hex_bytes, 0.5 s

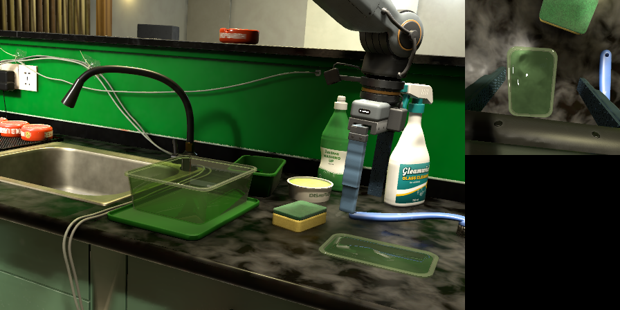R 237 242 875, -5 100 2, 54 1 84, 128. Camera 1180, 1 20 98, 100 -6 0

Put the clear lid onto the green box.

5F670C8AF7F180F71100E
